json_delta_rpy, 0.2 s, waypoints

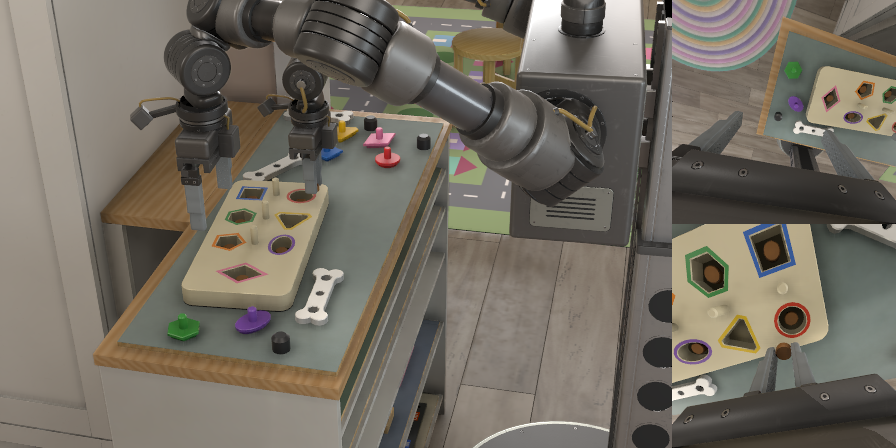R 495 -59 82, -1 -1 -100, -4 -100 1, 21. L 541 330 259, 0 0 -100, 0 -100 0, 110. Base. Camera 44 1634 1024, 20 -84 -51, -98 -22 -4

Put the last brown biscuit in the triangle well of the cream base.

{"right": {"position": {"x": 20.7, "y": 52.0, "z": -11.8}, "rotation": {"roll": 0.3, "pitch": -0.4, "yaw": 0.0}, "grip": 0.15}}
